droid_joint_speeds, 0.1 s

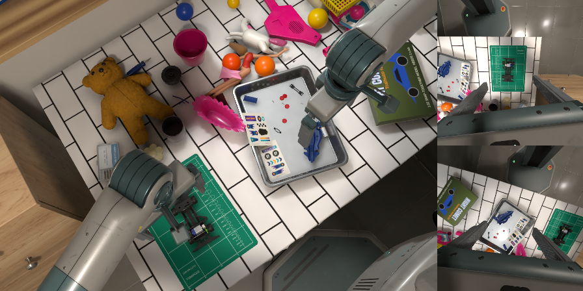R joints 111 42 -81 131 117 -97 92, 408 -171 260, 0 0 -100, 0 100 0, 128. L joints 116 44 -90 118 -65 97 -104, 484 196 276, 0 0 -100, 0 100 0, 128. Torso joints 564. Camera 277 181 1099, 28 -17 -94, -68 -73 -7

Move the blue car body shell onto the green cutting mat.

[-0.11, -0.02, -0.18, 0.08, -0.20, 0.07, 0.37, 0.31, 0.00, 0.00, 0.00, 0.00, 0.00, 0.00, 0.00, 0.00, -0.001]
